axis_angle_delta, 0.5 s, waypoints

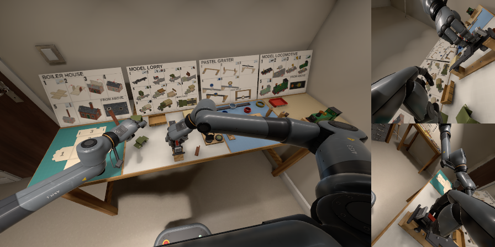R 475 -28 99, 18 5 -98, -8 100 3, 13, tips 17 33 123, 25 62 125, 6 62 124, -14 43 56. L 561 150 119, 62 -11 -78, -50 71 -50, 26, tips 17 -17 107, 27 -75 109, 6 -44 75, -13 -40 67. Base. Camera 129 -12 608, 66 -11 -74, -16 -99 0

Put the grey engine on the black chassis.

right position: 0.0 -0.1 -0.9; rotation: -0.22 -0.41 -0.88 0.1; gripper: 0.0; thumb: 0.2 1.8 -0.6; index: -0.1 -1.0 -0.3; middle: 0.0 -1.0 -0.4; ring: 0.0 0.0 0.0
left position: 0.0 0.0 0.0; gripper: 2.6; thumb: 0.0 0.0 0.0; index: 0.0 0.0 0.0; middle: 0.0 0.0 0.0; ring: 0.0 0.0 0.0
base: 0.0 0.0 0.0
